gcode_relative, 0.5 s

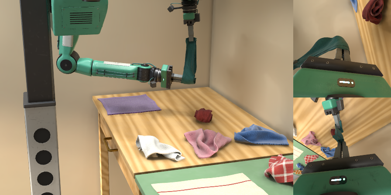R 586 123 512, 8 -6 -100, 47 88 -2, 4. L 565 114 318, 88 -46 -10, 12 42 -90, 4. Base. Camera -136 -1748 846, 25 92 -30, 97 -26 0

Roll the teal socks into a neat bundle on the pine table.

T1 G91 G1 X-0.2 Y1.0 Z-9.2 A0.4 B0.7 C-0.1 S2.2
T2 G91 G1 X0.1 Y-0.2 Z0.0 A15.7 B-7.7 C-2.8 S1.3
